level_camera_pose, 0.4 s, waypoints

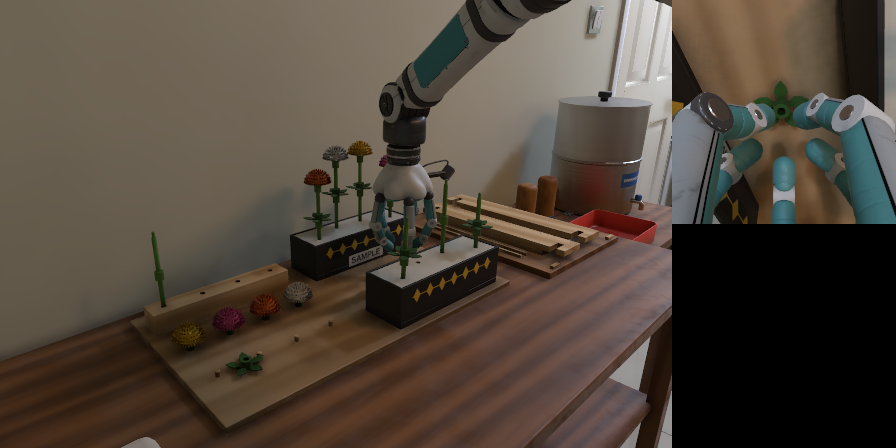R 115 366 902, 0 100 0, -48 0 -88, 34, tips 0 -24 147, 24 -8 147, 15 20 147, -15 20 147, -24 -8 146. Base. Camera 441, -1 34 94, 100 2 0
R529592475500600500452500412034t500500500i500500500m500500500r500500500l500500500 B500500500

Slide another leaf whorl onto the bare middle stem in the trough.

R529603476500600500455500411035i501500499r500500499l500500501
